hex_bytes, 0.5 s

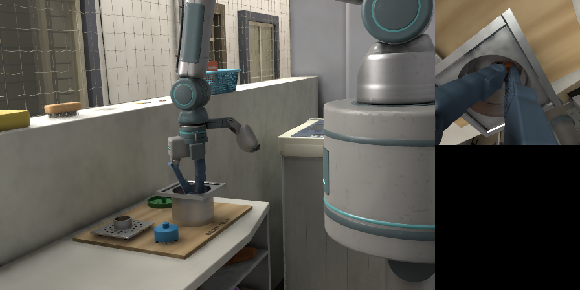R -64 319 1136, 0 100 0, 97 0 24, 5. Camera 1232, -1 17 99, 100 4 0

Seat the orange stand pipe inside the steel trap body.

7DC7BA803800800800EB5
